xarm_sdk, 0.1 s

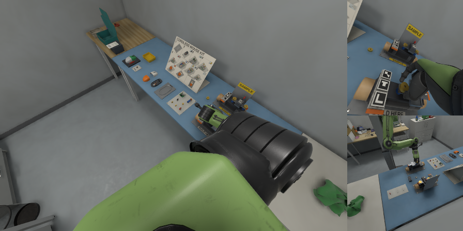R 251 -429 132, 0 -2 -100, -12 -99 3, 8, tips 2 30 124, 28 62 125, 7 44 70, -10 41 62. Base. Camera 105 -35 809, 40 -26 -88, -54 -84 0
arm.set_servo_cartesian([251.1, -429.2, 131.6, 178.5, 0.1, -6.6])
arm.set_gripper_position(68)
arm.move_thumb(2.2, 30.4, 123.9)
arm.move_index(28.0, 62.2, 124.8)
arm.move_middle(6.5, 43.9, 70.0)
arm.move_ring(-10.1, 40.8, 62.1)
base.move(0.0, 0.0, 0.0)

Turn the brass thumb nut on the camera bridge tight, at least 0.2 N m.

arm.set_servo_cartesian([250.7, -429.2, 131.9, 178.6, 0.1, -6.7])
arm.set_gripper_position(140)
arm.move_thumb(9.2, 24.4, 123.9)
arm.move_index(22.0, 68.2, 125.8)
arm.move_middle(6.6, 44.0, 69.3)
arm.move_ring(-10.1, 40.6, 61.4)
base.move(-0.1, 0.0, 0.0)
